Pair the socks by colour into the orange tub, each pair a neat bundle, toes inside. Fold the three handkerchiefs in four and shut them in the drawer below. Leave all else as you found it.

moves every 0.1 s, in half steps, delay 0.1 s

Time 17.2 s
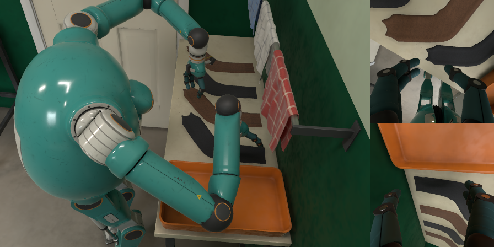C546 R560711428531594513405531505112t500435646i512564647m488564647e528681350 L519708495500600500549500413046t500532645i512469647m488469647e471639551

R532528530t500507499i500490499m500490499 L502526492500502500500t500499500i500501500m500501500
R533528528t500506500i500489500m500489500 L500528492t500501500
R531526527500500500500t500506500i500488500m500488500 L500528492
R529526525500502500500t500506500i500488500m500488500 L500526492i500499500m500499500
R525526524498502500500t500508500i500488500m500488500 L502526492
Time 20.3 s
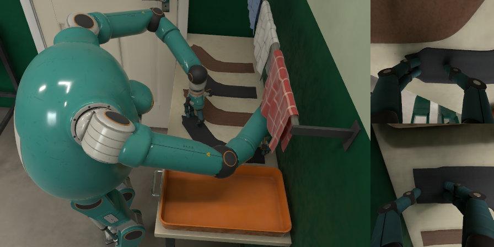C546 R581738445500600500400500506045t500468645i512530646m488530646e533679386 L520740487500600500546500411045t500532645i512469646m488469646e477658543

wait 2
Rt500501500
Rt500501501
R498508498
R498510498i500502501 L500504500
R498512500t500501500 L500506500
hold
Lm500500501
Rm500501501 Li500500501
Rt500502500 L500504500498500500500
Ri500503501
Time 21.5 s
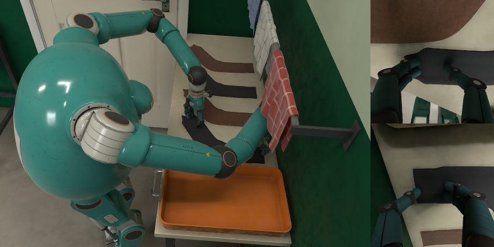C546 R581738445501600500400501506045t500468646i512530646m488530647e533679387 L520740487500600500546500411045t500532645i512469647m488470647e477659543

hold
hold
Rm500502501
Rm500502500
hold
Ri500503501
hold
hold
Rt500501500i500504501
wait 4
Lm500499500
hold
hold
Rt500500499i500504501m500501501
Li500499500
hold
Rt500500501
Rm500502501
hold
Ri500504501 Lm500500501
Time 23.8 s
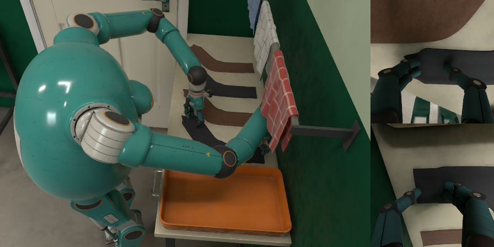C546 R581738445500600500400500506045t500469646i512531647m488531647e533679387 L520740487500600500546500411045t500532645i512469647m488470647e477659543

Rt500499500
Rm500502500
hold
hold
hold
hold
Rt500499501
hold
hold
hold
R498514498i500503501 Li500499500
Li500500499m500499500
Li500500499
Rt500499500 Li500500501
Li500500501
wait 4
Rm500501500
hold
Rt500501500i500500501m500499500 Lt500498500i500501500m500501500
R497510497t500505500i500495500m500495500 Lt500495500i500505500m500505500
R494506499 L503504497
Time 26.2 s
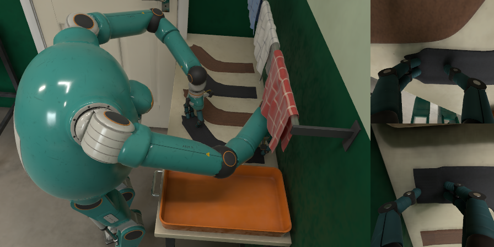C546 R581738445500600500400500506043t500469645i512529647m488529646e533679386 L520740487500600500546500411043t500530645i512470646m488470646e477659543

R494506499t500505500i500495500m500495500 L503504495t500495500
R494506499t500505500i500495500m500495500 L503504495t500495500i500505500m500504500
R494506499t500505500i500495500m500495500 L503504495t500495500m500504500
R494506499t500505500i500495500m500495500 L503504495t500495500i500504500m500504500
R494506499t500505500i500495500m500495500 L503504495t500495500i500504500m500504500
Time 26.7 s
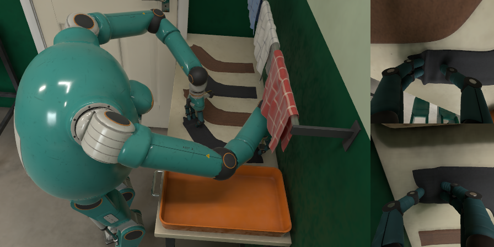C546 R579738445500600500400500506028t500477645i512523647m488522646e533680385 L521740486500600500546500411029t500522645i512477646m488476646e478659542

R494506499t500505500i500495500m500495500 L503504495t500495500i500504500m500504500
R494506499t500505500i500495500m500495500 L501504494t500495500i500504500m500504500
R494506499t500505500i500495500m500495500 L501504494t500495500i500504500m500504500
R494506499t500504500i500495500m500495500 L503504495t500495500i500504500m500504500
R494506499t500504500i500495500m500495500 L503504495t500495500i500504500m500504500
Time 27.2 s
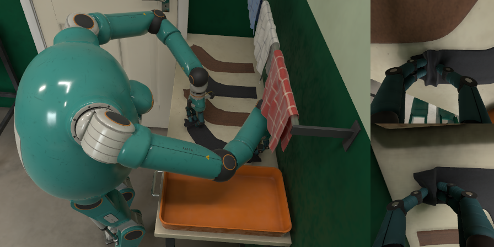C546 R578738445500600500400500506013t500484645i512515647m488514647e533680384 L522740484500600500546500411015t500515645i512483646m488482646e479659541

R494506499t500504500i500495500m500495500 Lt500495500i500504500m500504500
R494506499t500504500i500495500m500495500 L503504497t500495500i500504500m500504500
R494506499t500504500i500495500m500495500 L503504495t500495500i500504500m500504500
R494506499t500504500i500495500m500495500 Lt500495500i500504500m500504500
R496506499t500504500i500495500m500495500 L500504498t500495500i500504500m500504500
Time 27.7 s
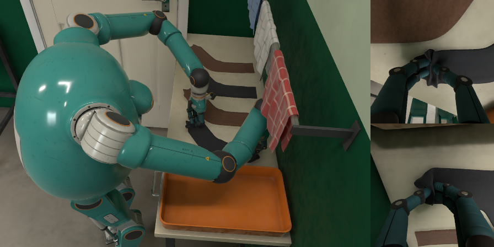C546 R576738445500600500400500506002t500490645i512509647m488508647e533681383 L522740483500600500546500411004t500508645i512487646m488487646e479659540

R498506500t500504500i500495500m500495500 Lt500495500i500504500m500504500
Rt500505500i500494500m500494500 Lt500495500i500505500m500504500
Rt500501500i500494500m500493500 Lt500499500i500505500m500504500
Rt500504498i500497498m500496498 Li500506500m500505500
Rt500514494i500490495m500489494 Li500507499m500506500
R500506498500500500500t500522489i500484492m500483491 Li500502499m500506499
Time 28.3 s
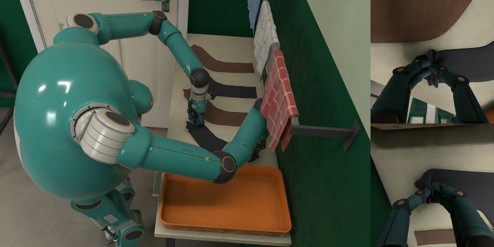C546 R576738445500600500400500506000t500490646i512505647m488505647e533681383 L522740483500600500546500411000t500507647i512491648m488491648e479659540

R498500500501500496500t500525486i500481490m500480489 L500500498m500507499
R496494499502500490500m500480490 L500494498t500496499i500503499m500503499
R496484499503500484500 L502484498t500488494i500510496m500509496
R496476499504500480500 L502474498t500479489i500516493m500515492
R496474499504500480500 L500470498t500475485i500519491m500519490
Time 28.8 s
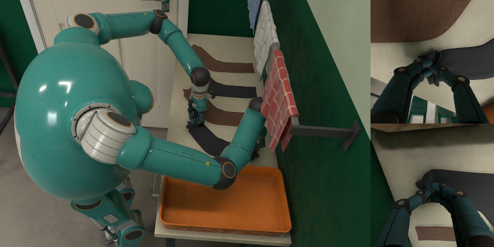C546 R575734445514599503401514506000t500491646i512504647m488505647e532682378 L523736483500600500546500411000t500507646i512494646m488493647e480657541

R496474499504500480500 L498470498
R494472501505500479500 L500470498
R494472501505500479500 L500468498
R494470499504500480500 L498466498
R494468499504500480500 L500466498
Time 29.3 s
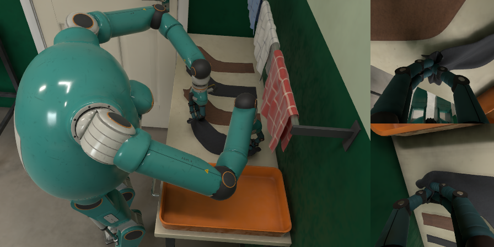C546 R575726445532595507405531507000t500491646i512503647m488505647e532683371 L522727482500600500546500411000t500507646i512494646m488493647e480652542

R496466499504500480500 L500464498e504472501
R496464499504500482500 L498462498
R496462501504500482500 L498460498
R496460499502500480500 L500460498
R494458499502500480500e506484489 L500456498
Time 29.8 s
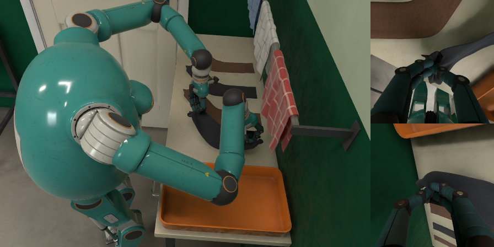C546 R574714445551586511414550508000t500491646i512503646m488505647e532681367 L523715481500600500546500411000t500507646i512494646m488493647e480645542

R494458501504500480500e511474486 L498456498
R496460499504500482500i500483491e511474488 L498460498
R498466500503500486500e510474492 L498466498
R498474500502500490500e510474494 L500472498
R498482502502500492500e509478496 L500482498
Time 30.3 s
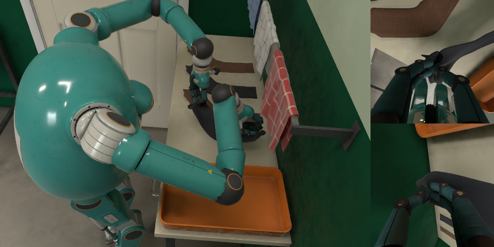C546 R573704445562577513422561510000t500491646i512503646m488505647e535674364 L522705481500600500546500411000t500507646i512494646m488493647e480639542

L500494500
R500498500
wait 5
L500500500
hold
hold
hold
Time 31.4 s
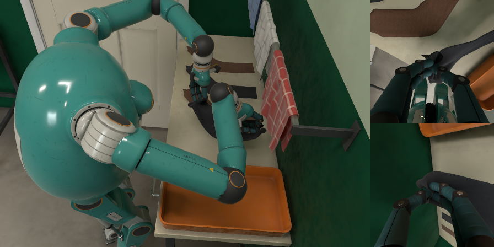C546 R573703445563577513422562511000t500491646i512503646m488505647e536673363 L522705481500600500546500411000t500507646i512494646m488493647e480639542

B500501500
B502504500
B504509501
B506514501
B508517501
B509521501
